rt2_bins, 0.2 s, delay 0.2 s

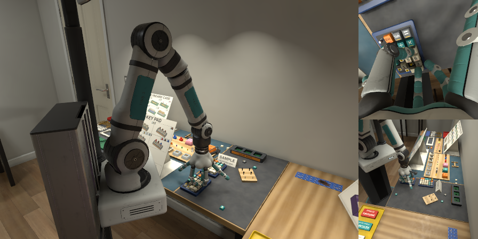R 373 121 50, 0 0 -100, -58 -81 0, 34, tips 0 -26 146, 111 -36 131, 13 18 147, -16 21 147, -113 -37 129. Base. Camera 55 -645 644, 26 90 -34, 96 -28 -2

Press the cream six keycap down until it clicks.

0 128 128 128 128 128 128 210 128 128 128 128 128 128 128 128 128 128 128 128 128 128 128 128 128 128
